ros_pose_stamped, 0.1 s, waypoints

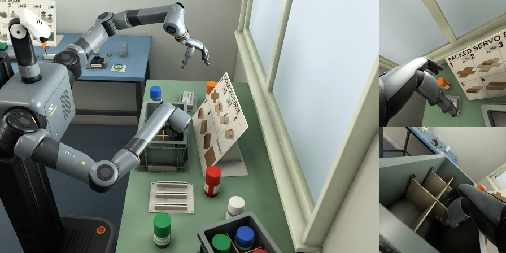R 525 132 938, -3 7 -100, -22 97 7, 12, tips 17 33 123, 25 62 125, 6 61 124, -14 58 120. L 603 390 1173, 0 1 -100, -87 -50 0, 96, tips 17 13 122, 29 -106 123, 6 -107 125, -18 -107 121. Base. Camera 650 -1011 1894, -3 79 -61, 100 7 4
right_pose: {position: {x: 0.5254, y: 0.1320, z: 0.9384}, orientation: {x: 0.113, y: -0.993, z: -0.036, w: 0.013}}
right_gripper: {position: 0.0117}
right_thumb: {thumb_x: 0.0171, thumb_y: 0.0334, thumb_z: 0.1230}
right_index: {index_x: 0.0249, index_y: 0.0620, index_z: 0.1246}
right_middle: {middle_x: 0.0056, middle_y: 0.0613, middle_z: 0.1241}
right_ring: {ring_x: -0.0136, ring_y: 0.0582, ring_z: 0.1202}
left_pose: {position: {x: 0.6034, y: 0.3901, z: 1.1731}, orientation: {x: -0.866, y: 0.501, z: 0.003, w: 0.002}}
left_gripper: {position: 0.0960}
left_thumb: {thumb_x: 0.0169, thumb_y: 0.0126, thumb_z: 0.1220}
left_index: {index_x: 0.0291, index_y: -0.1060, index_z: 0.1235}
left_middle: {middle_x: 0.0056, middle_y: -0.1069, middle_z: 0.1246}
left_ring: {ring_x: -0.0180, ring_y: -0.1070, ring_z: 0.1210}
base: {forward: 0.0000, left: 0.0000, turn_left: 0.000}

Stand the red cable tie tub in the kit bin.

right_pose: {position: {x: 0.5254, y: 0.1320, z: 0.9384}, orientation: {x: 0.117, y: -0.992, z: -0.032, w: 0.012}}
right_gripper: {position: 0.0242}
right_thumb: {thumb_x: 0.0170, thumb_y: 0.0260, thumb_z: 0.1227}
right_index: {index_x: 0.0255, index_y: 0.0671, index_z: 0.1245}
right_middle: {middle_x: 0.0056, middle_y: 0.0670, middle_z: 0.1241}
right_ring: {ring_x: -0.0143, ring_y: 0.0672, ring_z: 0.1206}
left_pose: {position: {x: 0.6033, y: 0.3899, z: 1.1733}, orientation: {x: -0.866, y: 0.501, z: 0.003, w: 0.003}}
